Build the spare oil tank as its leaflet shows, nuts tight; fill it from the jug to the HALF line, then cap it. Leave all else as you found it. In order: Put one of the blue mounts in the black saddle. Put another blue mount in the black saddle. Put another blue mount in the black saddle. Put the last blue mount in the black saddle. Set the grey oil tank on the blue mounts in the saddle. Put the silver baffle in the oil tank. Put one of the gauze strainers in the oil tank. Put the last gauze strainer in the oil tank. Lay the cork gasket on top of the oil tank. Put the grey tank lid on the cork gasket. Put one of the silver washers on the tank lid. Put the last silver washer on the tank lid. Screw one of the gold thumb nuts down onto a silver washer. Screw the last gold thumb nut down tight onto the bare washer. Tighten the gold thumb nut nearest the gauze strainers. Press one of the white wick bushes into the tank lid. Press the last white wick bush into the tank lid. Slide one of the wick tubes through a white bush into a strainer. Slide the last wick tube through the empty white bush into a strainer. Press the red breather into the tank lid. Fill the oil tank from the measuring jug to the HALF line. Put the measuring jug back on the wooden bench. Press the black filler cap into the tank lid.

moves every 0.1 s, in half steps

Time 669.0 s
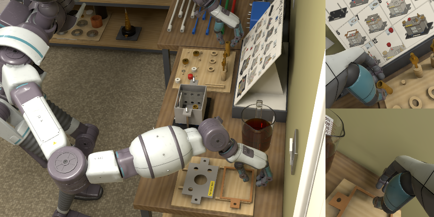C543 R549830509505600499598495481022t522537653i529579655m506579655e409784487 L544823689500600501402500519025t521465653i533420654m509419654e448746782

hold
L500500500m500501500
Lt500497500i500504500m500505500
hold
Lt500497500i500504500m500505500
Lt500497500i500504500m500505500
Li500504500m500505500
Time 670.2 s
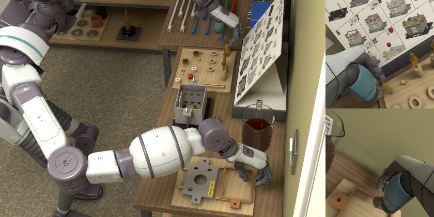C543 R549830509505600499598495481022t522537653i529579655m506579655e409784487 L544823689500600500402500519012t522459653i533426654m509428654e448746782

L500478500i499506498m500505498
L500460500e494480501
L500464500t500490497e494480501
L498482498e498494500
Le500500500
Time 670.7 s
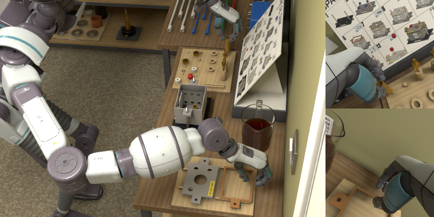C543 R549830509505600499598495481022t522537653i529579655m506579655e409784487 L543817689500600500402500519011t522459653i533426654m509429654e447743782

hold
hold
L500500500
L500492498
L496456493
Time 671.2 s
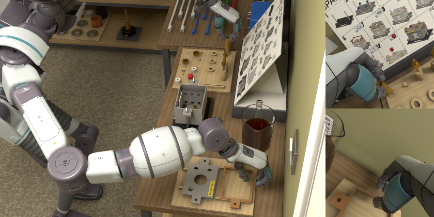C543 R549830509505600499598495481022t522537653i529579655m506579655e409784487 L543817689500600500402500519011t522459653i533426654m509429654e447743782

L492418481500498500500
L477410454498490500500e510460481
L463432428498482502500t500488497i499507498m499506498e526452463
L454456408499476504500t500486496m499507497e541454447
L451472400501476504500i499508498e549460437
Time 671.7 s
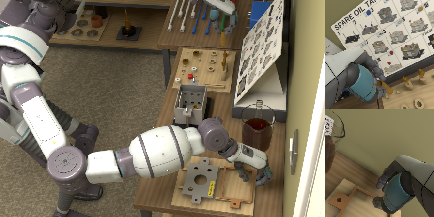C543 R549830509505600499598495481022t522537653i529579655m506579655e409784487 L537800676499600499400499508011t522459653i533427654m509429654e451734776

L450480399500476502500e552460431
L451482401498476502500i499508497e552458422
L448480399498476502500e551456417
L448480399499478504500e549456409
L448480399501478504500e548458403
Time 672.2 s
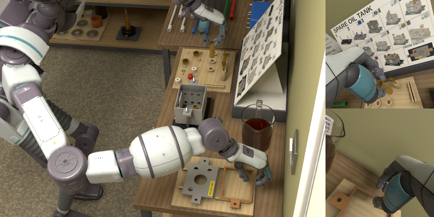C543 R549830509505600499598495481022t522537653i529579655m506579655e409784487 L524794650498600497401497487010t522459653i534427654m509429654e464724757

L450480399500476502500e545460400
L450480399498476502500e540460395
L451480400498478502500e535464392
L449480401498478502500e530466389
L448480399499478504500e525468384
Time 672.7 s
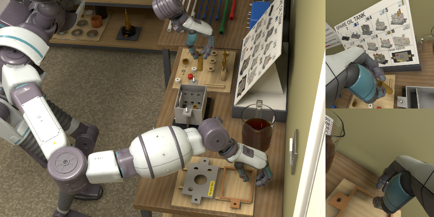C543 R549830509505600499598495481022t522537653i529579655m506579655e409784487 L511789624497600495406495466010t522459653i534427654m509429654e473714730

L448480399499476504500e520470381
L449480401500476502500e516476380
L449486401500476502500e511480378
L452498404498476502500e506486382
L462528423498482502500
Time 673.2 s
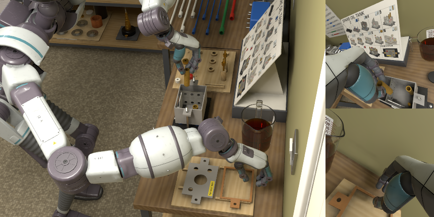C543 R549830509505600499598495481022t522537653i529579655m506579655e409784487 L498785599496600493416493447010t522459653i534427654m509429654e477708699

L473560445498490502500
L488582474
L496590493500498500500e519544475
L500592502e517542484
L500586500e515540486
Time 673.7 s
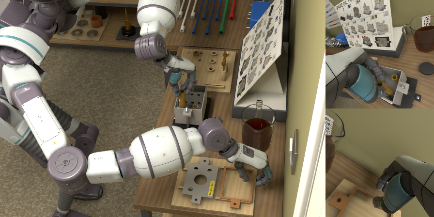C543 R550830509505600499598495481022t522537653i529579655m506579655e409784487 L494805591495600493419492442010t522459653i534427654m509429654e481717688

L500560500e511528493
L498532500
L500510500
hold
L500500500
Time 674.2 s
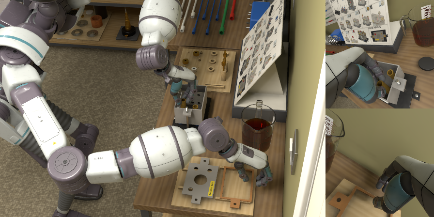C543 R549830509505600499598495481022t522537653i529579655m506579655e409784487 L494814591495600493419492443010t522459653i534427654m509429654e483722686

hold
hold
L500506500
L500510500
L500512500
L502510500
